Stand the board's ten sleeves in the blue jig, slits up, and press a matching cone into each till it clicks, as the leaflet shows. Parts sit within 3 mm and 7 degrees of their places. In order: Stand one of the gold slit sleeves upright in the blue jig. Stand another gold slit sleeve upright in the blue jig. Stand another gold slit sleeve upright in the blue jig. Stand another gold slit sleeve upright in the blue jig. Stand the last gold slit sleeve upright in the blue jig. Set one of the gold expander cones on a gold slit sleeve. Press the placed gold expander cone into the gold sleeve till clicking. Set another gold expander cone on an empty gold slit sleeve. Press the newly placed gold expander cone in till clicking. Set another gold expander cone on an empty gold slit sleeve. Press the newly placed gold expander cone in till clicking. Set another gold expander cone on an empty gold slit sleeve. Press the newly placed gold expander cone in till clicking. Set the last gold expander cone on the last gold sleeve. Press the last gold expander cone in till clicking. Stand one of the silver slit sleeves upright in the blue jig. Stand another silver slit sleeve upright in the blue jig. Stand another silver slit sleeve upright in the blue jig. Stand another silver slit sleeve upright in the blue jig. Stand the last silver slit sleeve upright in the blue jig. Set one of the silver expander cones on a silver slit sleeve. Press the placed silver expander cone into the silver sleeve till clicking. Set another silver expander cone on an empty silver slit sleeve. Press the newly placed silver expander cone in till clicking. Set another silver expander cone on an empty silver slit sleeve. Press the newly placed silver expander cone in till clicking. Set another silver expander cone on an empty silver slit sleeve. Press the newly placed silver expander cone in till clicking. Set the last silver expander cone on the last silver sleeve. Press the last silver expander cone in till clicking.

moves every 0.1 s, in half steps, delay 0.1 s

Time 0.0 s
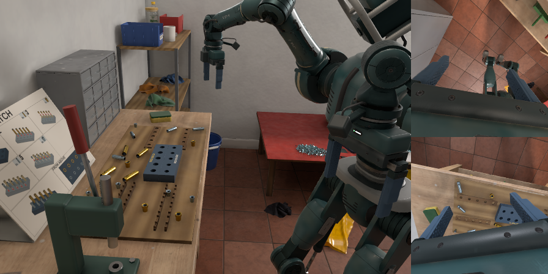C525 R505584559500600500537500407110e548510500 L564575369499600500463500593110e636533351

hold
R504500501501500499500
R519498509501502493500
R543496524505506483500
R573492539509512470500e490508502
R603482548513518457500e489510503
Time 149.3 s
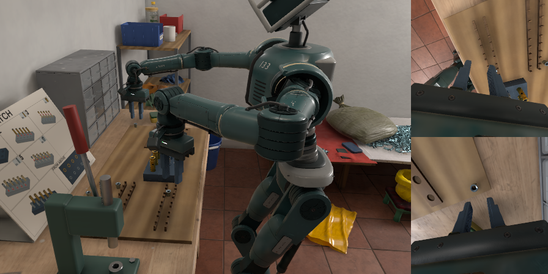C525 R426635591501600500403501523029e497572609 L480614434500600501417499556032e537557384

R499502501
hold
hold
R500504483
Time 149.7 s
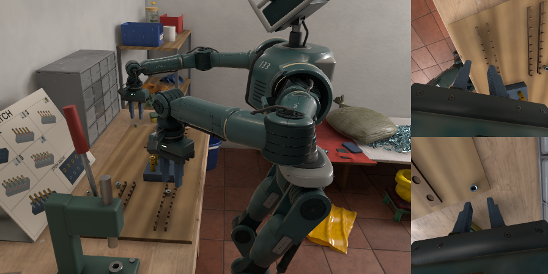C525 R425635591501600500403501523029e497572609 L480614433500600501417500556032e537557384

R498510468
R499520463500500503500
R499524472
R500522486 L500500500
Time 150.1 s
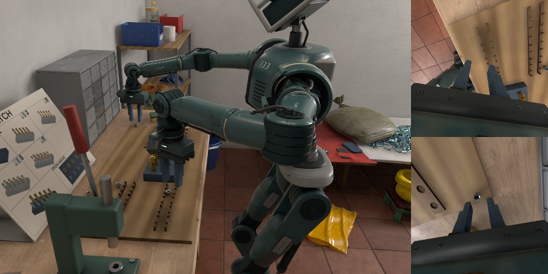C525 R425637586501600500403501523029e496573607 L480615433500600500417500556032e537557384

R500514494500500500471
R499508499
hold
hold
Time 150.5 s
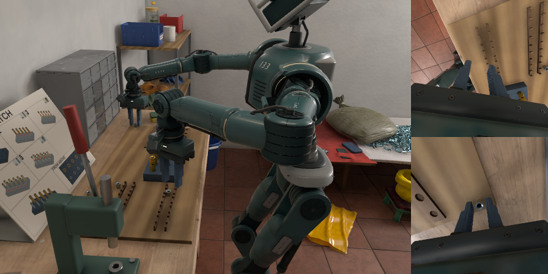C525 R425640584500600500403500523020e496574606 L480615433500600500417500556032e537557384

hold
hold
R501498499
R504486496
R511472488500496500500
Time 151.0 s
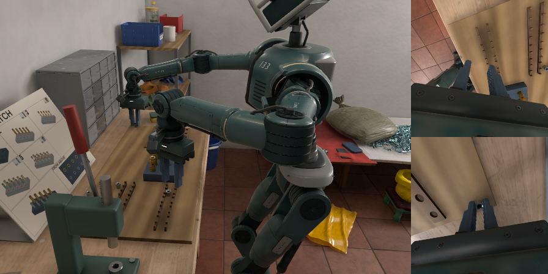C525 R425640584500600500403500523014e496574606 L480615433500600500417500556032e537557384

R534464458497484503500e512476531
R563462425495470506500
R582466401493456510500
R585468396490448513500
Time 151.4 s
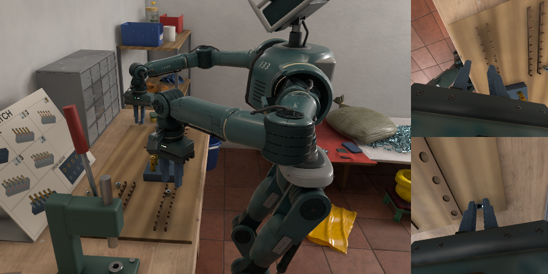C525 R433633573496600498400497509014e499570612 L480615433500600500417500556032e537557384

R588474393492440514500
R588476393492436517500
R588478393493436519500
R588480393496440518500
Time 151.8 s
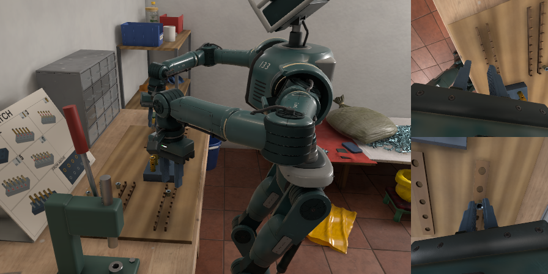C525 R451628551487599489407484467014e502569617 L480615433500600500417500556032e537557384

R586484394498448517500
R581488400499458516500
R557494430499476510500
R533500459500488503500
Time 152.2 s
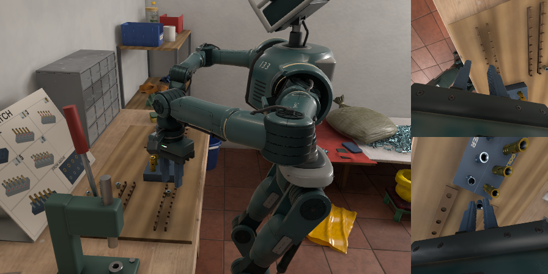C525 R467624530480596483426474438014e499568613 L480615433500600500417500556032e537557384

R514502483 L500500500
hold
hold
hold
R507506493489490512500
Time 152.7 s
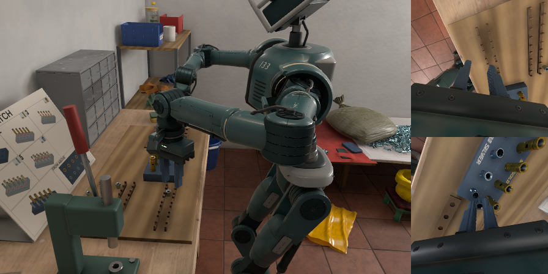C525 R470625526480596482428473436014e497569609 L480615433500600500417500556032e537557384

R517510485481482520500
R517512488484486517500e516510526
R507508496e506502511 Le500492500
R500504500500500500500
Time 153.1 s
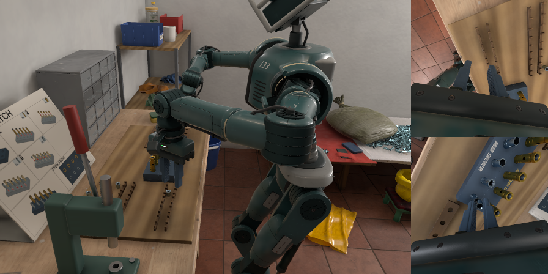C525 R472627524472592472437460433014e500571614 L480615433500600500417500556032e537557384

R503504503504500496500
R501502501514500488500
R500502500522500480500
R497502497532500472500
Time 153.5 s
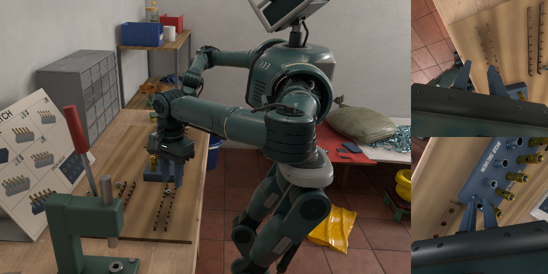C525 R472627525477595477435468431014e497569610 L480614433500600500417500556032e537556384

R497502497533500471500
R499502499529498475500
R499502499519498482500
R500504500511500491500
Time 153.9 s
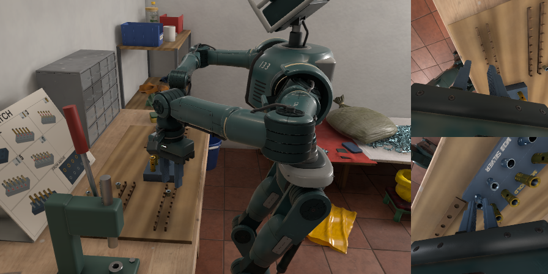C525 R472627524496600497432495427014e492566598 L480615433500600500417500556032e537556384

R500508500
hold
hold
R500500500
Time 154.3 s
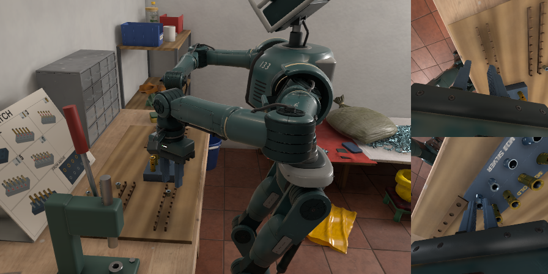C525 R472627524499600500432499427014e492566597 L480615433500600500417500556032e537556384

hold
hold
hold
R500500500500500500510
R500500500500500500508
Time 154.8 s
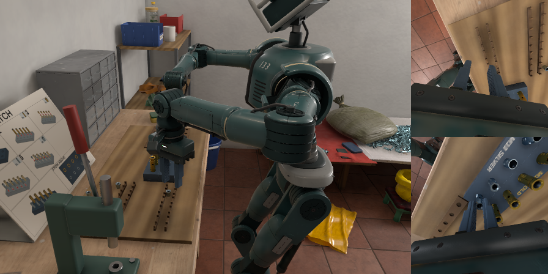C525 R472627524499600500432499427014e491566597 L480615433500600500417500556032e537556384

hold
hold
R500498500
R500490500
R499484501
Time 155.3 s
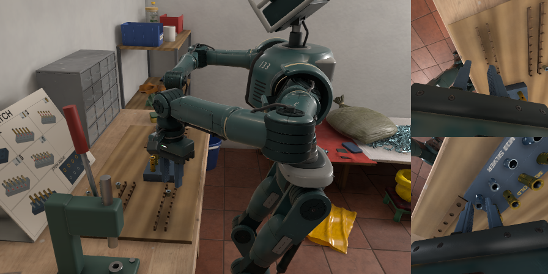C525 R472627524499600500432499427023e492566597 L480615433500600500417500556032e537556384

R499486501500500497500
R500492500498500496478
R500496500
R500498500
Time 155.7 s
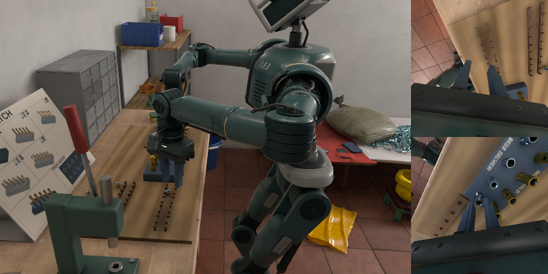C525 R472625524500600500432500427013e492565597 L480615433500600500417500556032e537556384

hold
R500504500
R500512500
R500520500500500494500
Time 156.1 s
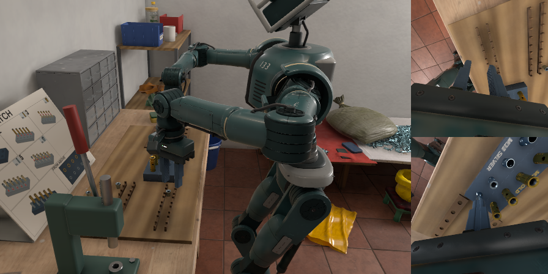C525 R472625524500600499432500427000e492565597 L480615433500600500417500556032e537556384

R499518499501500482500
R499520499505500480500
R501520499517500500500
R504514501519498521500
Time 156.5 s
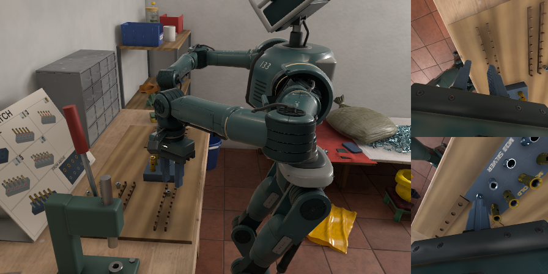C525 R472626524509600500432506427000e491567595 L480615433500600500417500556032e537556384

R506516503502498532500
R503514506479500525500
R502514507467500500500
R500514506474500475500
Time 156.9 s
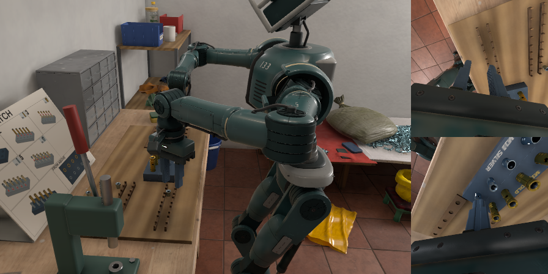C525 R472626524491600498432492427000e493566600 L480615433500600500417500556032e537556384

R497516503500500465500
R497518500519498474500
R501526501518498498500
R504532501508500515500
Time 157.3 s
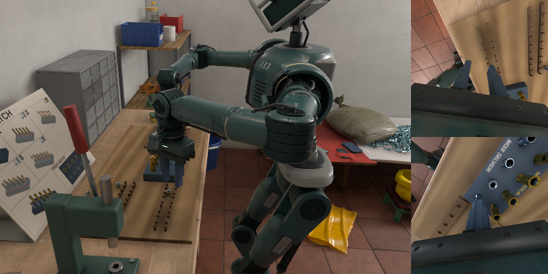C525 R471626524508600498432504427000e491566596 L480615433500600500417500556032e537556384

R506532503502500513500
R503530503
hold
hold
